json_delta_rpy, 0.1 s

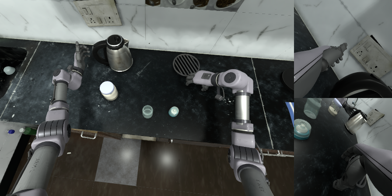R 553 -267 74, 15 -8 -98, 46 89 0, 75, tips 15 2 124, 25 92 126, 5 92 125, -15 92 122, -37 91 109. L 750 354 119, 67 -74 3, -74 -67 2, 0, tips 64 -95 79, 24 -81 105, 5 -84 111, -14 -79 105, -33 -69 91. Base. Camera 216 2 730, 36 1 -93, 3 -100 0

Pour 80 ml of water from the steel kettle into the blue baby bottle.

{"left": {"position": {"x": 1.6, "y": -11.4, "z": 0.6}}}
